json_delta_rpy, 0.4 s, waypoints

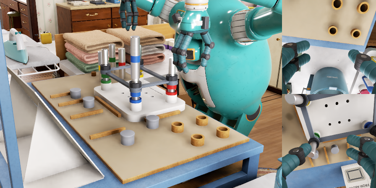R 391 -55 297, 3 5 -100, 14 99 5, 55, tips 0 -37 145, 12 35 146, -12 36 146. L 419 375 256, -1 0 -100, -100 -9 1, 60, tips 0 39 145, 12 -38 147, -12 -38 147. Base. Camera 1012 1100 516, -47 -81 -35, -86 51 0

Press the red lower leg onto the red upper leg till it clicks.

{"right": {"position": {"x": -41.7, "y": -109.4, "z": -33.1}, "rotation": {"roll": -0.9, "pitch": 1.4, "yaw": 32.7}, "thumb": {"thumb_x": 0.0, "thumb_y": -0.3, "thumb_z": 0.0}, "index": {"index_x": 0.0, "index_y": 0.3, "index_z": 0.0}, "middle": {"middle_x": 0.0, "middle_y": 0.3, "middle_z": 0.0}}, "left": {"position": {"x": 0.0, "y": 0.1, "z": -0.3}, "rotation": {"roll": 0.1, "pitch": 0.1, "yaw": 0.1}, "thumb": {"thumb_x": 0.0, "thumb_y": 0.2, "thumb_z": 0.0}, "index": {"index_x": 0.0, "index_y": -0.8, "index_z": 0.0}, "middle": {"middle_x": 0.0, "middle_y": -0.5, "middle_z": 0.0}}}
